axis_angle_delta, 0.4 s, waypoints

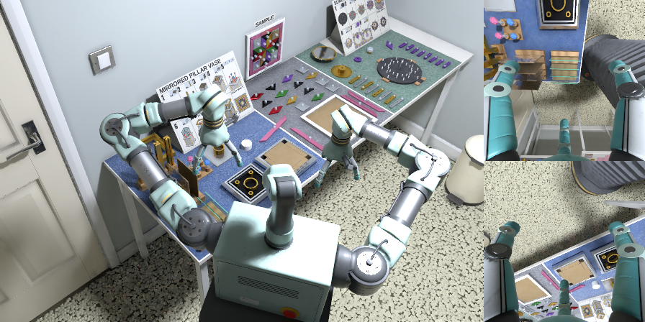R 500 -99 202, 0 0 -100, 0 100 0, 142, tips 0 -82 147, 71 41 147, -71 41 147. L 358 276 302, 0 0 -100, 0 -100 0, 142, tips 0 82 147, 71 -41 147, -71 -41 147. Base. Camera -557 -71 1329, 66 19 -73, 28 -96 1

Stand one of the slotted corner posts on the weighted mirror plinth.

right position: -0.2 0.3 0.2; rotation: -0.25 -0.91 0.32 0.2
left position: -0.2 0.3 0.0; rotation: -0.46 -0.83 0.31 0.2
base: 8.8 -4.1 5.2
